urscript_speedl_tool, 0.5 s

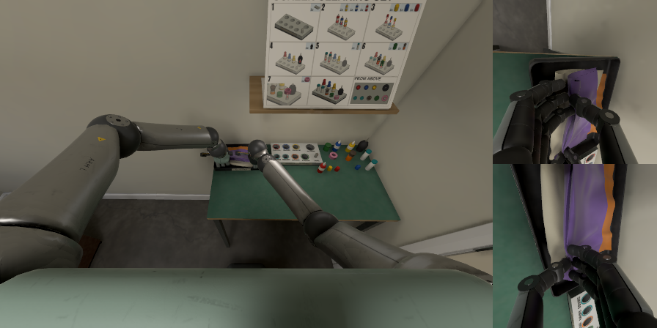R 46 734 556, 1 88 47, 1 -47 88, 0, tips 0 -15 143, 23 -2 145, 0 1 147, -23 -5 144. L -115 734 563, 1 89 46, 1 -46 89, 0, tips 0 0 142, 23 -23 145, 0 -17 147, -23 -4 145. Base. Head 0 54. Camera 784, 0 81 58, 100 0 0

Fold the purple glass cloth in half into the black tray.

speedl(in_tool([0.002, -0.016, 0.001, 0.17, 0.00, 0.00]), a=5) # right
rq_move(255) # right
set_thumb([0.000, 0.000, 0.000]) # right
set_index([0.000, 0.000, 0.000]) # right
set_middle([0.000, 0.000, 0.000]) # right
set_ring([0.000, 0.000, 0.000]) # right
speedl(in_tool([-0.001, -0.029, -0.008, 0.17, 0.01, 0.01]), a=5) # left
rq_move(255) # left
set_thumb([0.000, 0.000, 0.000]) # left
set_index([0.000, 0.003, -0.001]) # left
set_middle([0.000, 0.000, 0.000]) # left
set_ring([0.000, 0.000, 0.000]) # left
set_base([0.000, 0.000, 0.000])
set_head([0.00, 0.00])
